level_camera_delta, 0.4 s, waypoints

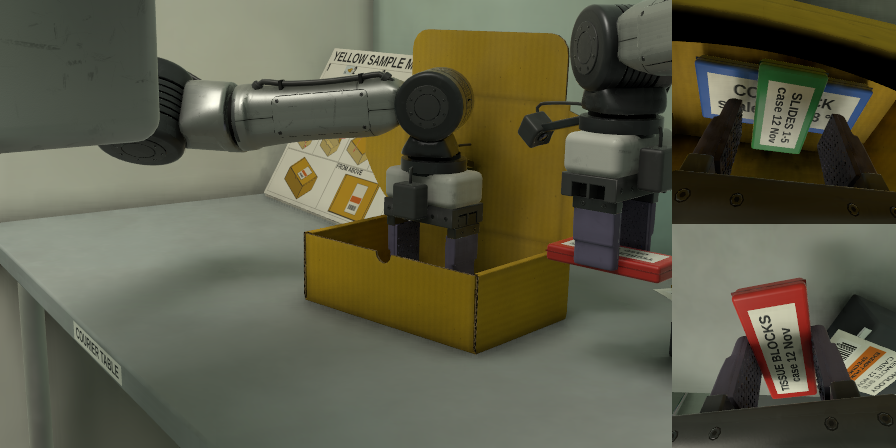R 244 215 833, 0 100 0, 71 0 70, 44. L 104 282 1026, 0 100 0, 70 0 -71, 66. Base. Camera 336, 0 23 97, 100 0 0

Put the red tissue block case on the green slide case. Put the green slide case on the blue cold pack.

R501500501500500500490 L482416516500509498500 B500500500
